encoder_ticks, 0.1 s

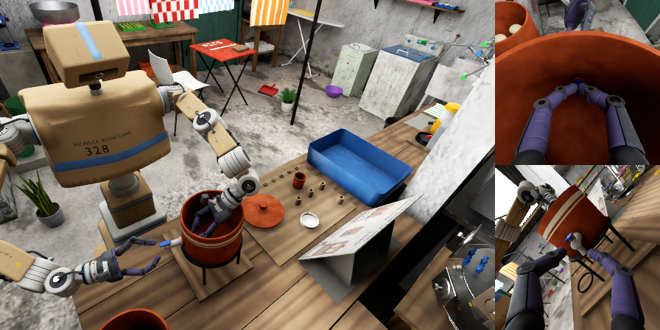R joints 67 35 -104 76 27 37 -143, 498 -46 178, 23 97 6, 63 -10 -77, 32, tips 0 -25 145, 0 24 146. L joints 100 1 -123 23 -56 78 124, 525 78 204, -16 -70 -70, -98 21 0, 0, tips 0 7 145, 0 -7 146. Torso joints 479. Base. Camera 970 -132 907, -57 50 -65, 60 79 9
2811,2443,863,2910,2360,2465,426,32,0,-25,145,0,24,146,3188,2060,647,2309,1407,2930,3459,0,0,7,145,0,-7,146,479,0,0,2048

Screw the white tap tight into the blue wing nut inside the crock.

2836,2424,808,2896,2413,2452,228,32,0,-25,145,0,24,146,3189,2061,646,2309,1407,2931,3459,0,0,-18,130,0,31,118,479,0,0,2048
